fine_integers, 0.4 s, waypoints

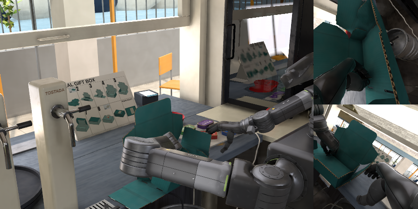R 492 -190 96, 42 27 -87, 83 29 49, 67, tips 15 6 125, 21 88 126, 4 87 126, -13 88 122, -27 89 109. L 569 89 26, 40 30 -86, -55 83 4, 0, tips 13 -40 125, 21 -52 125, 5 -53 125, -10 -43 56, -22 -41 51. Base. Camera -378 930 729, 70 -64 -31, -68 -73 -2
49178,-19022,9601,16215,23543,7014,6675,1493,575,12451,2135,8762,12551,402,8738,12568,-1277,8803,12173,-2691,8942,10909,56938,8917,2646,-7492,25283,2522,0,1332,-4031,12454,2140,-5235,12454,511,-5255,12513,-1024,-4291,5616,-2197,-4133,5082,0,0,0

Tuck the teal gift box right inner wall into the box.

47996,-15663,9196,19654,20331,6894,6702,1499,616,12439,2080,8759,12548,407,8707,12565,-1274,8760,12170,-2733,8994,10901,56988,8932,2548,-7507,25300,2499,0,2061,-7029,11057,1980,-3949,11890,518,-4047,11876,-1036,-4316,5609,-2152,-4116,5090,9,-10,-2
